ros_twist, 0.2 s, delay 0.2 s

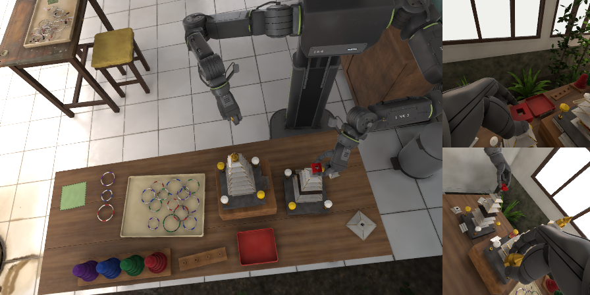R 372 -373 1173, 0 0 -100, 89 45 0, 18, tips 12 24 104, 20 54 105, 6 55 105, -9 36 47, -18 35 43. L 552 -100 1131, 4 -64 -77, -100 -6 0, 14, tips 12 -20 104, 13 -58 105, 6 -36 55, -8 -34 50, -18 -33 45. Base. Camera 896 -281 2073, -41 -14 -90, -3 99 -14

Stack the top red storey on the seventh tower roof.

right_twist: {linear: {x: 0.000, y: 0.000, z: 0.000}, angular: {x: 0.00, y: 0.00, z: 0.00}}
right_gripper: {position: 0.003}
right_thumb: {thumb_x: 0.000, thumb_y: 0.000, thumb_z: 0.000}
right_index: {index_x: 0.000, index_y: 0.000, index_z: 0.000}
right_middle: {middle_x: 0.000, middle_y: 0.000, middle_z: 0.000}
right_ring: {ring_x: 0.000, ring_y: 0.000, ring_z: 0.000}
right_little: {little_x: 0.000, little_y: 0.000, little_z: 0.000}
left_twist: {linear: {x: -0.043, y: 0.149, z: -0.055}, angular: {x: 0.00, y: 0.00, z: 0.15}}
left_gripper: {position: 0.000}
left_thumb: {thumb_x: 0.000, thumb_y: 0.000, thumb_z: 0.000}
left_index: {index_x: 0.000, index_y: 0.000, index_z: 0.000}
left_middle: {middle_x: 0.000, middle_y: -0.005, middle_z: -0.003}
left_ring: {ring_x: 0.000, ring_y: -0.005, ring_z: -0.003}
left_little: {little_x: -0.001, little_y: -0.005, little_z: -0.003}
cmd_vel: {linear: {x: 0.000, y: 0.000}, angular: {z: 0.00}}
